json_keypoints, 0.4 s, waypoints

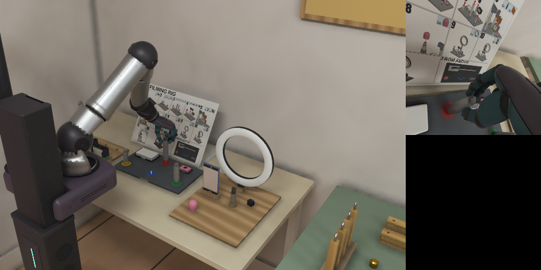R 572 55 870, -1 -1 -100, 83 -56 0, 20, tips 16 27 125, 24 61 126, 6 63 125, -10 40 66, -21 39 60. Base. Camera -679 -1016 1781, 72 50 -47, 58 -81 2
{"arm": {"points": [573.0, 55.7, 990.3, 555.4, 66.5, 870.3, 588.8, 43.8, 870.2], "thumb": [16.1, 26.8, 125.0], "index": [23.5, 61.2, 125.6], "middle": [6.4, 63.0, 125.5], "ring": [-9.8, 40.2, 65.8], "little": [-21.5, 39.0, 59.5]}, "base": [0.0, 0.0, 0.000]}

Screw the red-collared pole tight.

{"arm": {"points": [571.2, 54.1, 990.0, 564.6, 63.5, 870.0, 577.3, 44.8, 870.0], "thumb": [17.0, 50.0, 117.6], "index": [21.8, 51.8, 121.8], "middle": [5.4, 54.1, 121.5], "ring": [-9.8, 40.2, 62.8], "little": [-20.5, 39.0, 56.5]}}
